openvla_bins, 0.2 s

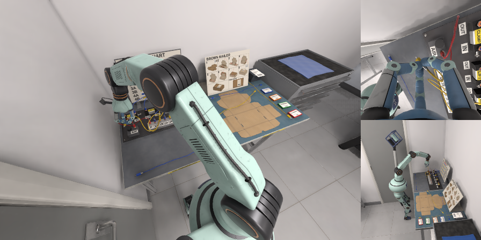R -302 11 658, -15 77 62, 48 -49 73, 0, tips 0 -4 139, 10 2 143, -10 2 143. Base. Head -20 53. Camera 709, 0 -60 -80

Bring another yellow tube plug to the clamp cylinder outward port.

120 113 128 151 112 90 42 128 128 128 128 128 128 128 128 128 128 128 128 128 128
